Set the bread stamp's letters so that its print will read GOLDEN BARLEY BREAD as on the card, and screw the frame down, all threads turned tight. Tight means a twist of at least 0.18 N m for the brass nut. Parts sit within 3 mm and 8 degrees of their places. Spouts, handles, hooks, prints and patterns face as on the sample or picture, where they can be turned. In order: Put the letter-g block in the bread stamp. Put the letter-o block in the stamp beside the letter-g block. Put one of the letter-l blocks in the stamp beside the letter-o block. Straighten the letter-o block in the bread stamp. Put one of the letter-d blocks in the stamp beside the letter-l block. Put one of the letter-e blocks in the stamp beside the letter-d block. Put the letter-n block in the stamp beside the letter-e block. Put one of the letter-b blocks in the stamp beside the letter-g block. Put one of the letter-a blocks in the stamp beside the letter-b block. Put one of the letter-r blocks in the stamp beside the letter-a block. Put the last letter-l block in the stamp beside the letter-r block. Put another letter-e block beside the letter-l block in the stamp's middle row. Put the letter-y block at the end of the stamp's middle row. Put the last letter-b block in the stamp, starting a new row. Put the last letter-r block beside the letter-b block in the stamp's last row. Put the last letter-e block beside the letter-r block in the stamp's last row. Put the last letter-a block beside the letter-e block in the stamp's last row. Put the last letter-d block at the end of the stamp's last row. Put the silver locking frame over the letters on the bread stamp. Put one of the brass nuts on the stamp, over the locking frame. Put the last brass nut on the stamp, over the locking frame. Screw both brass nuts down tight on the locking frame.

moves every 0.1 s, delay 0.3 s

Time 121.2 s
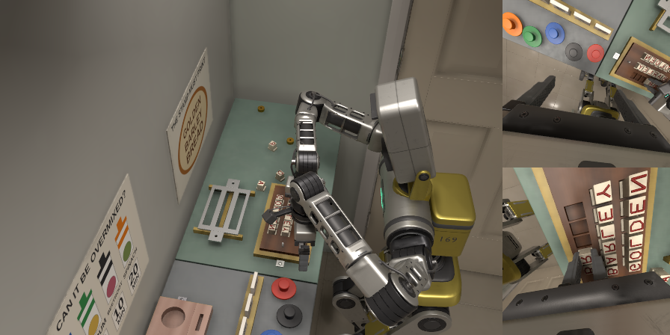C546 R538839534500600500402500521021e546793605 L531789463500600500503500600110e571754407

R500480501
R502480506500503500500
R504485514500506500509
R507492527500511500500
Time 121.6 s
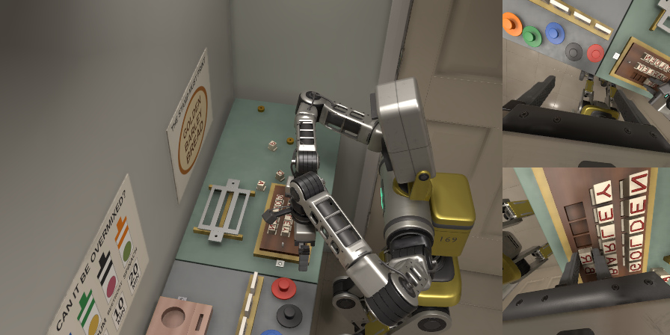C546 R538836534500600500402500521026e546791605 L531789463500600500503500600110e571754407

R510497539500516500500e526497538
R513500549500521500500
R515500555500523500500
R516500557500524499500
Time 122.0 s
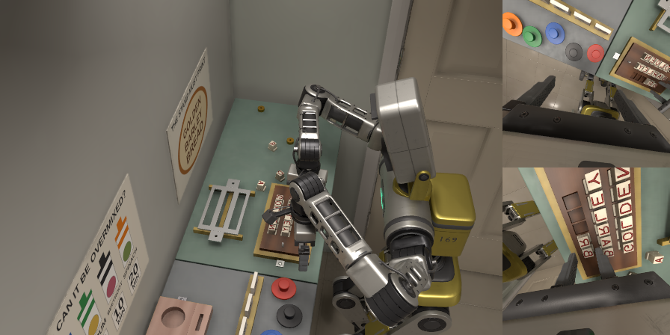C546 R541831543500600500406500533035e553789615 L531789463500600500503500600110e571754407

R516500558500524499500
R515500558501524500500
R515500558501524500500
R515500557501524499500
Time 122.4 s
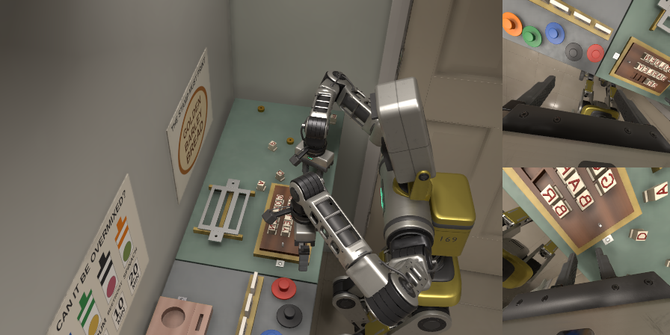C546 R548831566500600499423500564035e577792635 L531789463500600500503500600110e571754407

R515500558500524499500
R515500558500525500500
R516500558501525500500
R515500558501524500500e549508497
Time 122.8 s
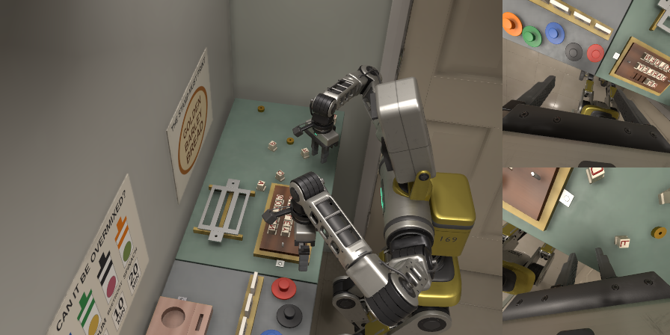C546 R556831591500600500451500587035e606797643 L531789463500600500503500600110e571754407

R515500558501524500500e542508494
R515503558501524500500e536505491
R515507557500524499500e531497492
R513510552500521499500e527487491 Le500499499
